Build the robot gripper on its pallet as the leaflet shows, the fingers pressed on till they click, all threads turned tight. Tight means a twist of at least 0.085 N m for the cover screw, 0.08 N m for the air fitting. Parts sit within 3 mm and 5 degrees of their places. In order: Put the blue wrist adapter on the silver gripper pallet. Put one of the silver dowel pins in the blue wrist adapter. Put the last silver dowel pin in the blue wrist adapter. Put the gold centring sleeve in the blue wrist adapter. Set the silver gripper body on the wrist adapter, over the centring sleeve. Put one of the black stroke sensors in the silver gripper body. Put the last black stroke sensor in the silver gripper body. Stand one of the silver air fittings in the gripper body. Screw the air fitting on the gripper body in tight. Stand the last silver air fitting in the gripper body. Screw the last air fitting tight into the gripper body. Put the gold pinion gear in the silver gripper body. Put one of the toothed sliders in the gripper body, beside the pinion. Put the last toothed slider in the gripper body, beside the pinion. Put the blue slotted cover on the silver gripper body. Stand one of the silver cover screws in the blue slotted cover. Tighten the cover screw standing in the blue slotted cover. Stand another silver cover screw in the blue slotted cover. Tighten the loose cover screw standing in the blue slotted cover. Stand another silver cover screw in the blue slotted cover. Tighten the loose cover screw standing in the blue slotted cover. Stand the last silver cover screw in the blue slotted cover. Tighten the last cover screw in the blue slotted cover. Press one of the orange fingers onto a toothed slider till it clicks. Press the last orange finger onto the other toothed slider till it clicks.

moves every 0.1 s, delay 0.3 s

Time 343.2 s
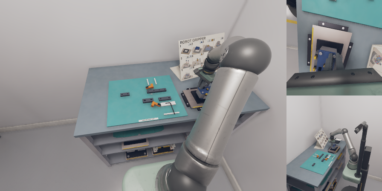C549 R592643391500600500458500591009e561543316 E491549

R500501500500552500500
R500501500500556500500
R500501500500557500500
R500501500500557500500
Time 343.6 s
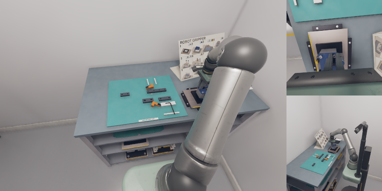C549 R592643391500600500504500600009e558543318 E491549

R500501500500558500500e483502509
R500501500500558499500
R500501500499557499500
R500501500500557500500
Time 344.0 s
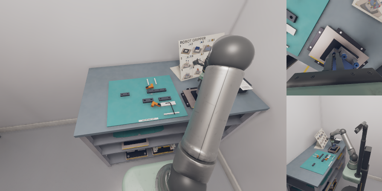C549 R592643391499600500580500560009e551543321 E491549

R500501500500557500500
R500501500500557500500
R500501500500558500500
R500501500500558500500
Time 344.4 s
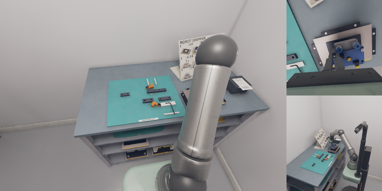C549 R592643391500600500594500467009e545545325 E491549

R500501500500557500500
R500501500500557500500
R500501500500558500500e483510510
R500501500500554500500
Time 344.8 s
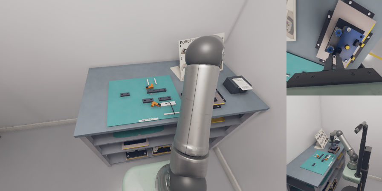C549 R592643391500600500544500410008e539547328 E491549

R500501500500548500500
R500501500500534500500
R500501500500516500500
hold
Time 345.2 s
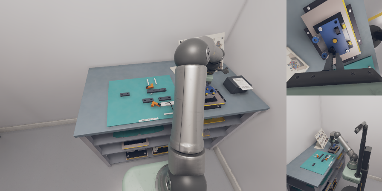C549 R592643391500600500455500411009e532550332 E491549

hold
R500501500499499500510
R500501500499499500506
R500501500500500500500
